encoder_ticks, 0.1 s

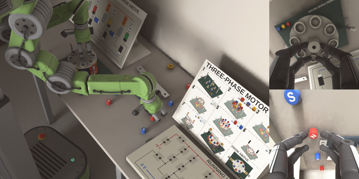R joints 59 -22 54 65 160 103 14, 344 -526 806, 29 -7 -95, 24 97 0, 27, tips 19 -21 146, 18 22 146, -18 21 146, -18 -21 147. L joints -46 -9 55 68 118 150 35, 366 -101 902, 0 0 -100, 63 78 0, 23, tips 18 19 147, 18 -20 147, -18 -13 145, -18 11 145. Torso joints 737. Base. Camera -427 -1011 2005, 52 40 -75, 62 -79 0
2715,1795,2665,2792,3874,3215,2202,27,19,-21,146,18,22,146,-18,21,146,-18,-21,147,1522,1943,2676,2817,3388,3759,2450,23,18,19,147,18,-20,147,-18,-13,145,-18,11,145,737,0,0,2048

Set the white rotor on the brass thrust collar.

2715,1793,2670,2794,3870,3223,2199,27,19,-22,147,18,22,146,-18,21,146,-18,-21,147,1522,1938,2662,2808,3443,3692,2505,8,18,13,145,18,-12,144,-18,-12,145,-18,10,145,733,0,0,2048
